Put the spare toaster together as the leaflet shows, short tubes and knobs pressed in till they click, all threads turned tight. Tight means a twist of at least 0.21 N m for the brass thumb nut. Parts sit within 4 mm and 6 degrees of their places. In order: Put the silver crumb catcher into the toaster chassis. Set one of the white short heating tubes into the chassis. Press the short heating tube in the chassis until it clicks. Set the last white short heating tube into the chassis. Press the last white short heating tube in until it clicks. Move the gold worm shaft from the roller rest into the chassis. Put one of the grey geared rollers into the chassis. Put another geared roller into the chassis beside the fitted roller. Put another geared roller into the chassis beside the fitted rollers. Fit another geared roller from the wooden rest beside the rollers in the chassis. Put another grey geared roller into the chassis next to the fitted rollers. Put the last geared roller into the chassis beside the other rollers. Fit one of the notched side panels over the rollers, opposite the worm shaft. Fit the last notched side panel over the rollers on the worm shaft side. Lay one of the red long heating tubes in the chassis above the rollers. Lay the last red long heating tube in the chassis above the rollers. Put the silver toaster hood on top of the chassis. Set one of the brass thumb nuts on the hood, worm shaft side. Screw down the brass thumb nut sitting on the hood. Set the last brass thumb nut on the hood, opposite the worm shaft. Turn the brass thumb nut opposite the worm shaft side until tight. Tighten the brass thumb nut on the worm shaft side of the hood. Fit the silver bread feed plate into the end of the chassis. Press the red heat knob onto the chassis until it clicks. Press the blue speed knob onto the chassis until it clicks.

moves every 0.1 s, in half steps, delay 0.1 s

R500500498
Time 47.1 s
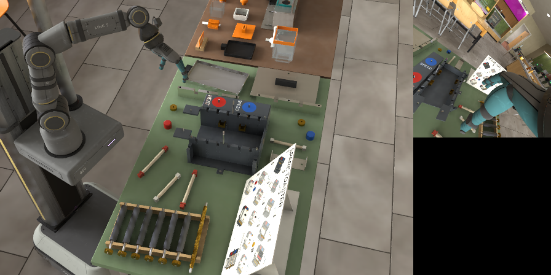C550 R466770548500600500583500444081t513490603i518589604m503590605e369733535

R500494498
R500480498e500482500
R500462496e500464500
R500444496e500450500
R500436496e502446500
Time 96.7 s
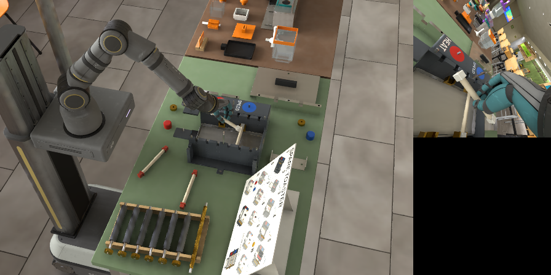C550 R505827548520597488574493567006t512529604i517548605m503548605e421728548

R494526510504570498500
R508548510504556498500
R512568506502540498500
R510568502500524498500
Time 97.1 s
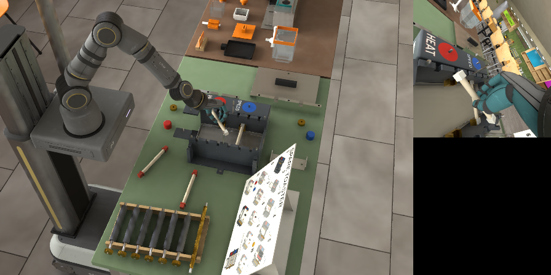C550 R502831550516597484592491538006t512529604i517548605m503548605e420729554

R506558498
R504536498
hold
hold
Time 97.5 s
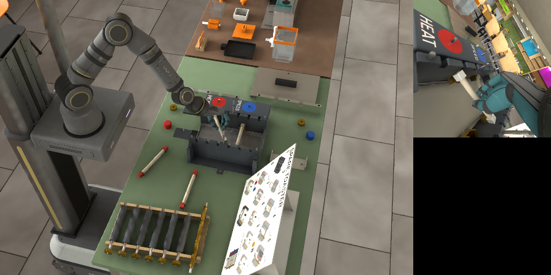C550 R504841551515597483596490528006t512529604i517548605m503548605e425736563

hold
hold
R496504496498512498500
R492508496496526496500
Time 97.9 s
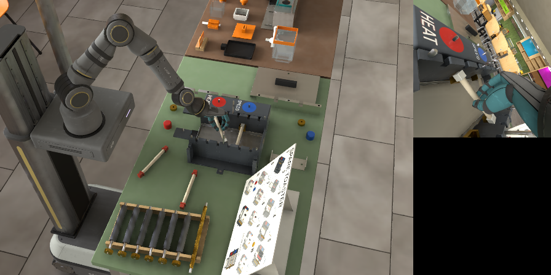C550 R504842550515597483596490528006t512529604i517548605m503548605e426737563

R492508496496538496500
R496506498498544494500
R498504496498548492500
R498502498498548490500
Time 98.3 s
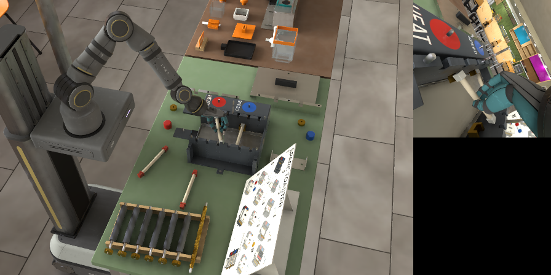C550 R503844550513597478599488507006t512529604i517548605m503548605e424741572

R498502498498548484500
R496500500498544480500
R496500500496536474500
R496498500495526472500
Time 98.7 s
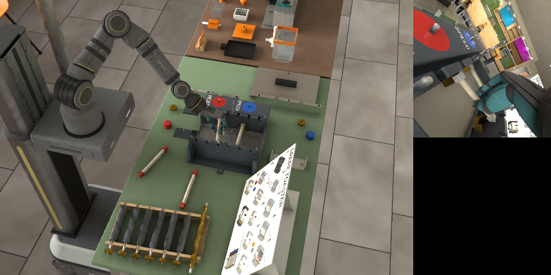C550 R502844550515595474596480482006t512529604i517548605m503549605e418750587

R498496500494516478500m500494497
hold
R500498498
hold
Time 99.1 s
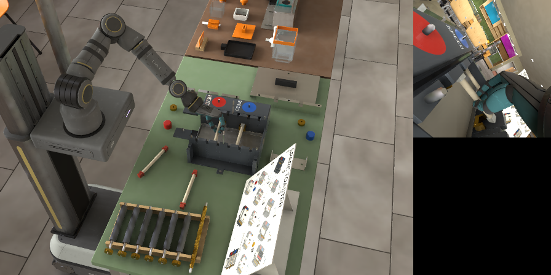C550 R502844550523592469591468473006t512529604i517548605m503548605e410763598

hold
hold
R500500500502504500500
R500500500502508500500
R500506500
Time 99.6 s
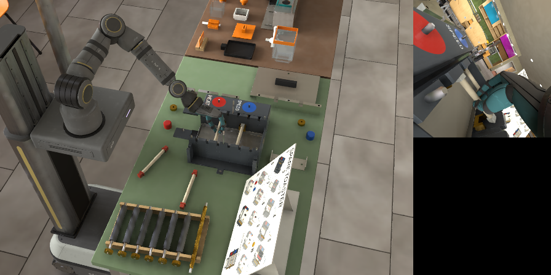C550 R502844550523592469591468472006t512529604i517548605m503548605e409763598

R500510498502504500500
R500514498
R498514498
R496512500502500504500
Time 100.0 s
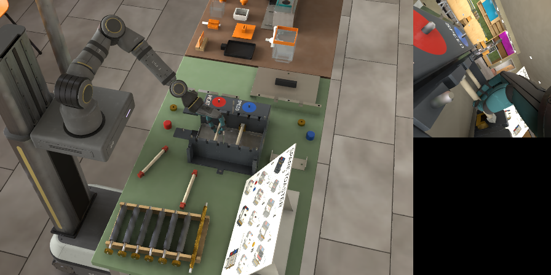C550 R502845550522593470590469470006t512529604i517548605m503548605e409765598

R494508500502500510500
R498508498506500522500
R502508496509500534500t503517494i500489496
R506510496511500540500
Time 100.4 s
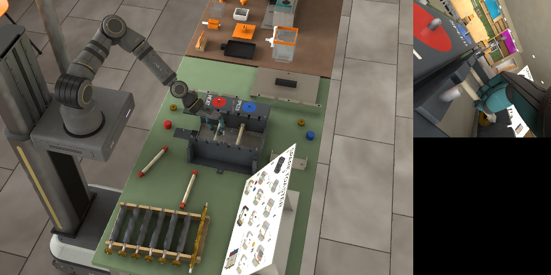C550 R501847550518594471591473469006t512529604i517548605m503549605e411763597

R508508496511500538500
R508508496507500530500t503515494i499486494m501491496
R506506498506500520500
R504504498504500512500
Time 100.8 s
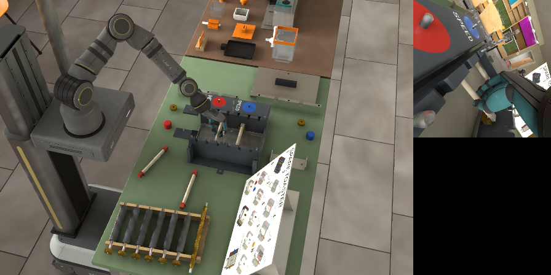C550 R502849550498597476595494468006t512530604i519549606m503550605e421753586

hold
Ri498488496m500493497
hold
hold
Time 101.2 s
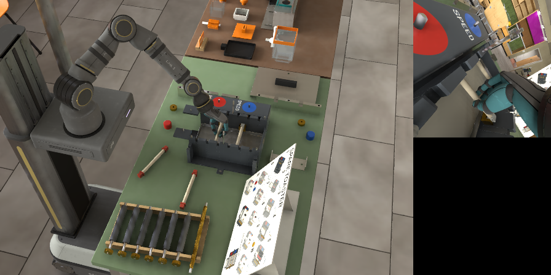C550 R502849550493597477595500468006t512529604i519547606m503548605e423752583

R498502498t505528486i497481490m501490495
R496500496i497481490
Rt501510497i499494498m500497499
Rt500499500i500501500m500501500
Rt500498500i500501500m500501500
Rt500497500i500501500m500502500
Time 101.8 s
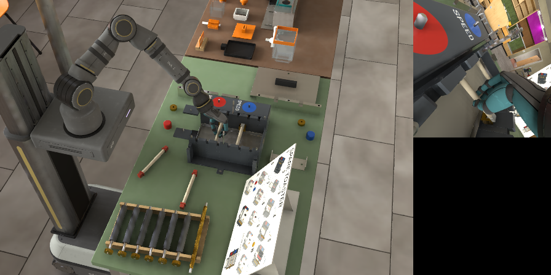C550 R502849550493597477595500468008t512529604i519549606m503550605e423751583

Rt500497500i500502500m500502500
Rt500495500i500505499m500504499
Rt500497500i499506499m500504500
Ri499504499
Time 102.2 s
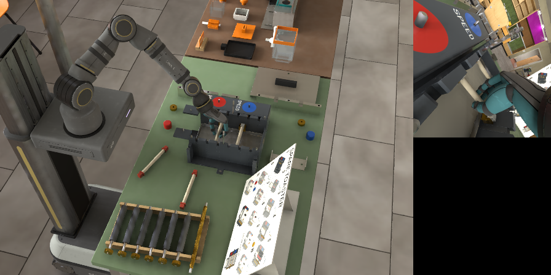C550 R502849549493597477595500468014t512525604i519552606m503552605e423752583

Ri499501500m500501500
R500498498
R500488498
R500478498502500500500
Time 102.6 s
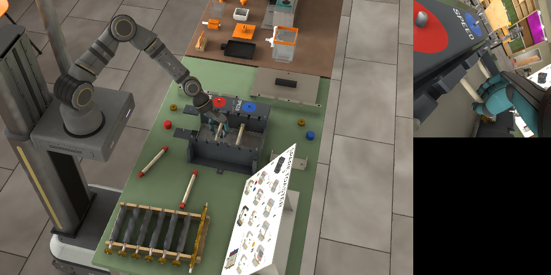C550 R502849549493597477595500468019t512524604i518555605m503555605e423751583

R500478496514500496500
R498484496526500492500
R498490494534500491500
R498492494536500489500
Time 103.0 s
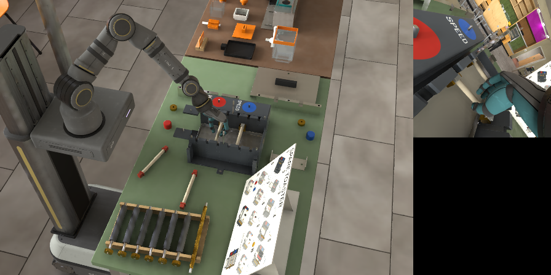C550 R502846550495599486595500468018t512524604i518555605m503555605e423747579

R500492496528500491500
hold
hold
Rt501502500i500498500m500498500
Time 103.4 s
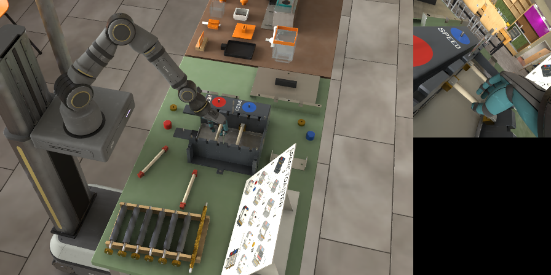C550 R502845550500600500595500468018t512524604i518555605m503555605e426739567

Rt501504500i500495500m500496500
hold
Rt500503500i500495500m500496500
Rt500503500i500495500m500496500
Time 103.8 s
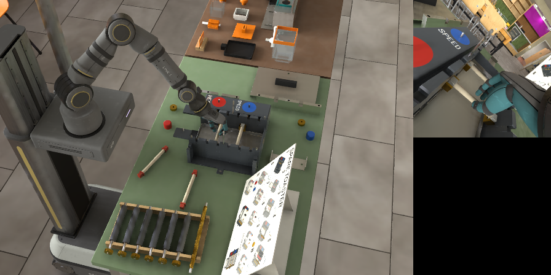C550 R502845550500600500595500468011t513527604i518550605m503551605e426739566

Rt500503500i500495500m500496500
Rt500503500i500495500m500496500
Rt500503501i500495500m500496501
Rt500503501m500496501
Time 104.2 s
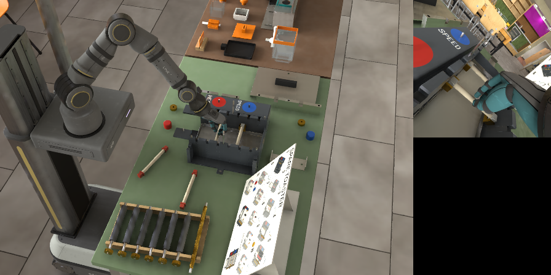C550 R502845550500600500595500468002t513531604i518544606m503546605e426739566

Rt500504500m500495500
R500500498t500505499m500498499
R500504498t501514495i499491496m501495497
R500508498t503529485i497480490m501490495
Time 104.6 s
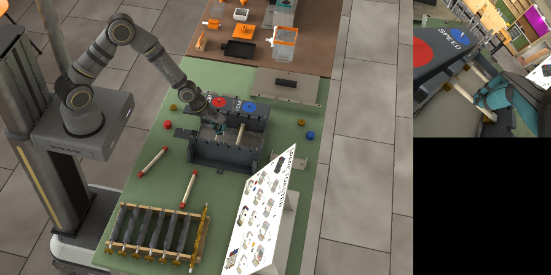C550 R502845550500600500595500468000t513534605i518543606m503542605e426739566

R500512498t505533479i497476486m501489493
R500516498t504524487i497482491m501493496
R498518498t503514493i498488494m500496498
R496522498t503507497i499492496m500498499
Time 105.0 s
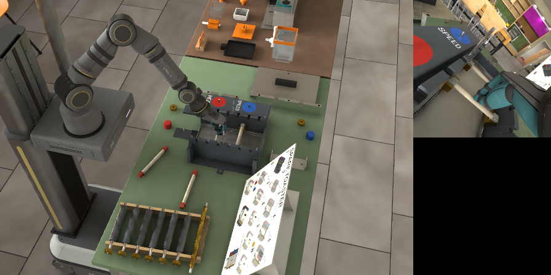C550 R502846549500600500595500468000t512540602i518539605m505540604e427740566

R496526500t502506497i499494497
R496530498t502503499m500499500
Rt501501500i497496498m500500501
hold
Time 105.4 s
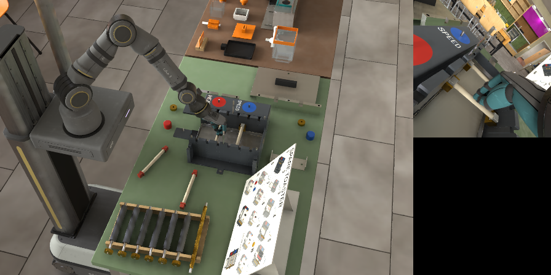C550 R502847549501600501595499468000t512540602i519540605m504540603e427740566

hold
R496506500t502502500i499495498
R496478500i499494498
R496430500t502497501i500499499m500504501
R498380496t501488501i500509500m500512501
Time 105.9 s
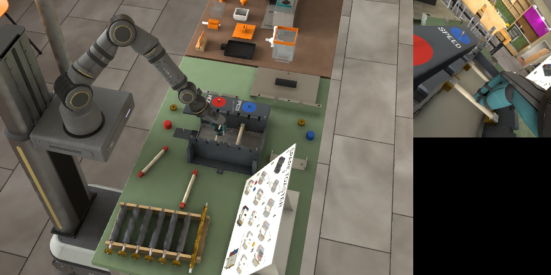C550 R502846550500600500595500468000t512539603i518542605m504541604e427740566

R496350482t501482502i500518501m500514501
R493350464500498500500t501483502i500515500m500514501
R487376428
R482408394500496502500
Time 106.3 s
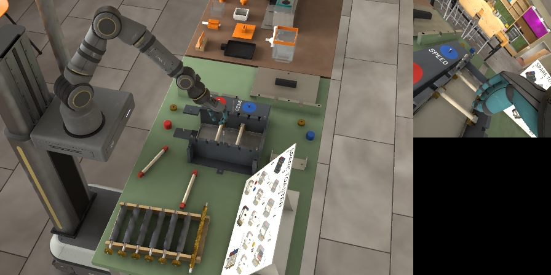C550 R501825548500600500595500469018t512525604i518556606m503554605e416729563

R477446358500496502500
R475472338500494500500
R473490327500494500500
R471496323500494500500
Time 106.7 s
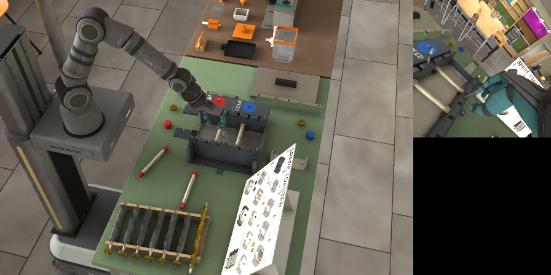C550 R498814528499600500596501471025t513521605i518559605m503558606e410722547

R471496319500494500500
R469498317500494500500
R469498317500494498500
R469498319500494498500
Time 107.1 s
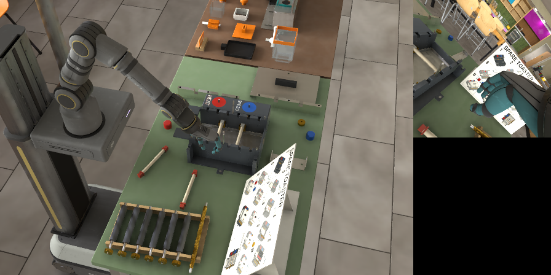C550 R493813496499600501597501475025t513520605i518559605m503558606e409723526

R469498319500494498500
R469502321498494500500
R471518329498494500500
R473540345498494500500
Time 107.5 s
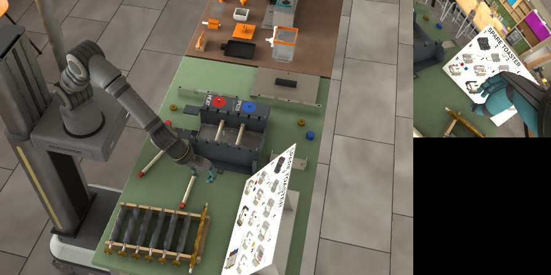C550 R489813470500600501598501478025t513520605i518559605m503558606e409727515

R478578378
R484612414
R491638452500498498500
R496646478
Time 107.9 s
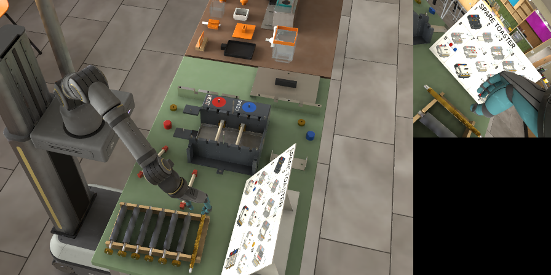C550 R485824449499600500598501481025t513520605i518559605m503558606e412739500

R498626492
R500596500
R500556502
hold
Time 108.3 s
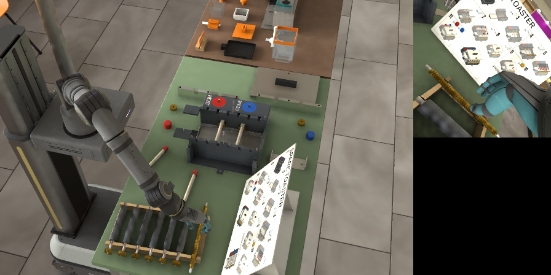C550 R484845446500600501598500482025t513520605i518559605m503558606e413751491

R500508500
hold
hold
hold
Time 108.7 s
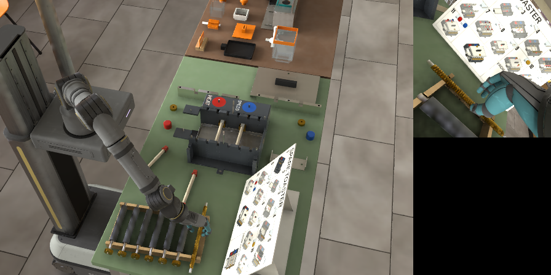C550 R484848446500600501598500481025t513520605i518559605m503558606e413753490

R500514500498502502500
R500528498
R500540498
R500540498
R500528500
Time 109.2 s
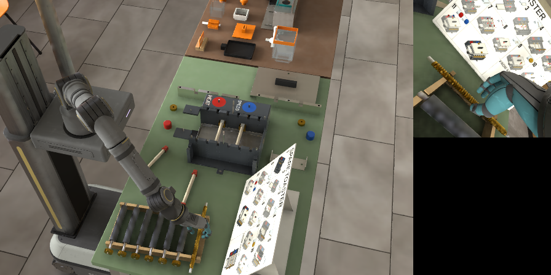C550 R484853446499600500598501481025t513520605i518559605m503558606e414756489

R500516500
hold
Rt500505500i499497500m500496500
Rt500507500i499495500m500494500
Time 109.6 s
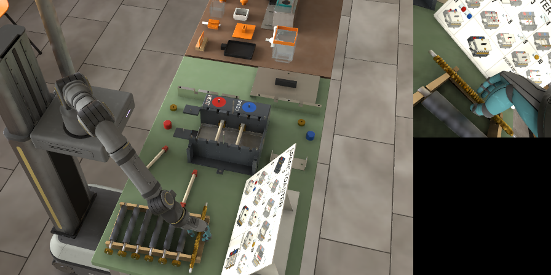C550 R484856445499600500598501481025t513520605i518559605m503558606e414758488

Ri500495500
Rt500506500i500495500m500494500
Rt500505500i500495500m500494500
Rt500501500i500495500m500494500
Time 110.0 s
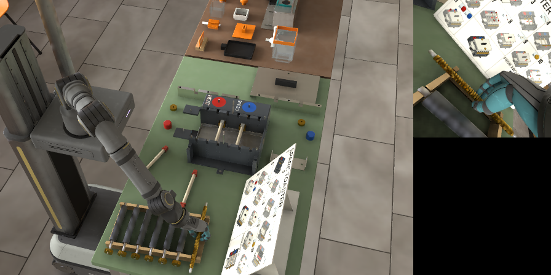C550 R484856445499600500598501481013t513527605i518553605m503552606e414758488

Ri500494500m500499499
Rt501508498i500497499m500496498
Rt501515495i500494497m500495497
Rt502520493i499491496m500493497
Rt502518493i499490496
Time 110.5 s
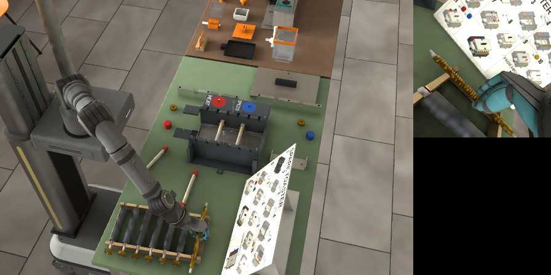C550 R484856445499600500598501481009t513529605i518551605m503551606e414758488

Rm501492496
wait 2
R500480500
R500456500
R500420500
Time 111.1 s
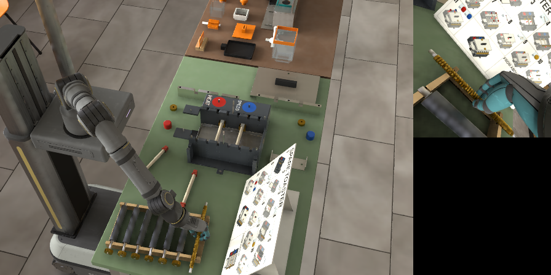C550 R484853445499600500598501481009t513529604i517550605m504550606e414756489

R500390502
R500366502500502500500
R502354508500504500500
R506360520500514504500
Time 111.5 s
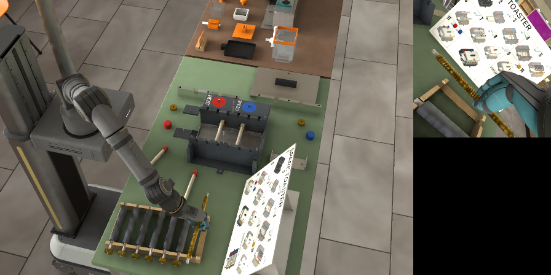C550 R484834446500600499598500480008t513529605i517550605m504550605e412744495

R511378540502524506500
R519406568504542512500
R526434594506558514500
R532460613508570516500
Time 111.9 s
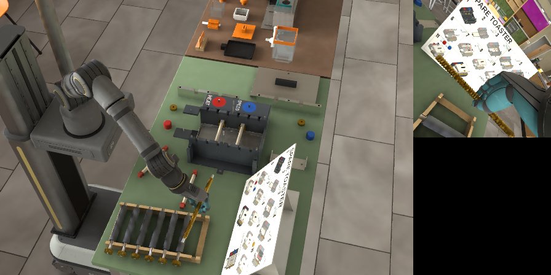C550 R486818453495600501594505465008t513529605i517550605m504550605e414735506

R536478621508578516500
R536488625510580516500
R538492627510582516500t500517494m500493498
R536496627512582514500
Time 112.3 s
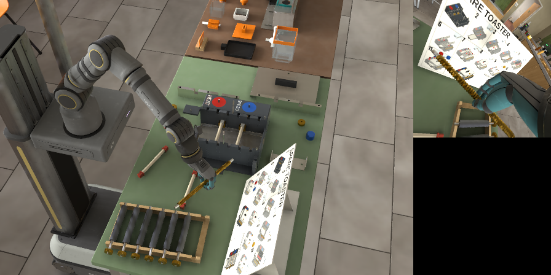C550 R491815473488599511570516431008t513529604i517551605m504550605e422730527

R536496625514584512500
R534498625516584510500
R534498627518582508500
R532506627518582506500
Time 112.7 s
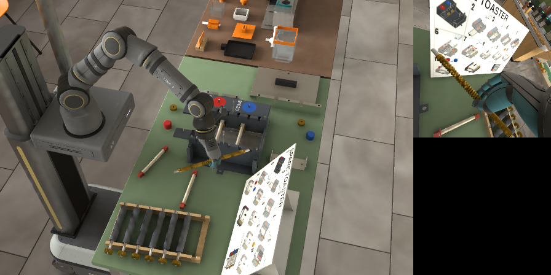C550 R497815494490596525530527408009t513529605i517551605m504550606e429734543

R530516623520580504500e529544551
R526538610518570502500
R520560590516558502500
R513584564510542500500
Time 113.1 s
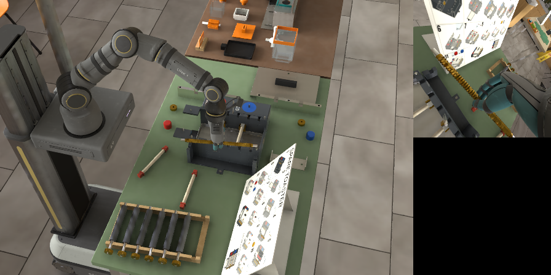C550 R503818514501593537489537408009t513529605i517551605m504550606e433741552

R507598540506528500500
R504590520
R502570508
R500542500
